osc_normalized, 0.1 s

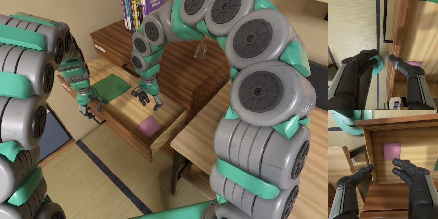R 551 -55 903, 0 0 -100, 79 61 0, 41, tips 0 -30 145, 12 28 146, -12 28 147. L 624 205 824, 0 -1 -100, 62 -79 1, 23, tips 0 20 146, 12 -20 146, -12 -20 147. Camera 26 -15 1488, 64 -12 -76, -19 -98 0

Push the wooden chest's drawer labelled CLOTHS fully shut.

[0.000, 0.000, 0.000, 0.000, 0.000, 0.000, 0.35, 0.000, 0.000, 0.000, 0.000, 0.000, 0.000, 0.000, 0.000, 0.000, -0.027, 0.026, -0.029, -0.071, -0.058, 0.000, 0.77, 0.000, -0.009, 0.000, 0.000, 0.009, 0.000, 0.000, 0.009, 0.000]
